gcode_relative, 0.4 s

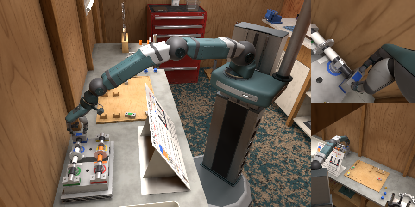R 746 -369 140, 1 0 -100, 87 -49 1, 19, tips 15 21 125, 15 66 125, 7 44 74. Base. Camera 1075 394 846, -60 -55 -58, -69 73 2

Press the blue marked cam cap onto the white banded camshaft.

G91 G1 X-10.0 Y7.5 Z-0.2 A0.8 B1.3 C0.1 S0.0
M100 (thumb) 3.4 31.3 -10.6
M100 (index) 4.9 -25.4 -10.4
M100 (middle) 0.0 0.8 -4.4
M100 (base) -0.4 0.0 0.0
